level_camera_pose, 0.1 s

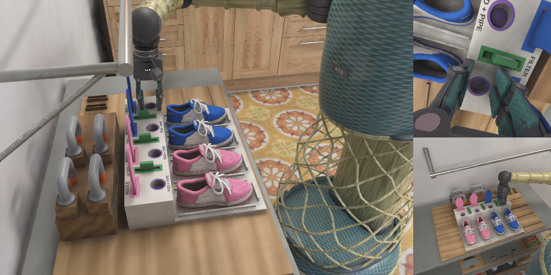R -167 599 914, -3 100 -2, -99 -3 -16, 36. Base. Camera 721, 0 63 78, 100 0 0
R458650478497600498401497484036 B500500500

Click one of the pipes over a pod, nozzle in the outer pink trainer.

R460642476497600492402496482036
